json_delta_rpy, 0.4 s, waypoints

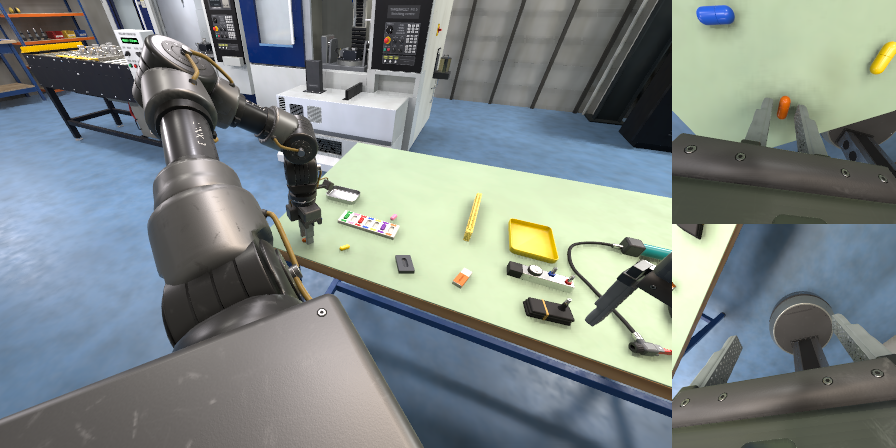R 454 52 236, 0 0 -100, 0 -100 0, 110. L 261 639 20, 0 0 -100, 8 -100 0, 28. Camera 87 78 528, 33 71 -63, 90 -43 0

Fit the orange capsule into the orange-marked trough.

{"right": {"position": {"x": 0.1, "y": -0.1, "z": 0.0}}, "left": {"position": {"x": -0.2, "y": -0.2, "z": -1.4}, "rotation": {"roll": 0.1, "pitch": 0.0, "yaw": 0.0}, "grip": 0.09}}
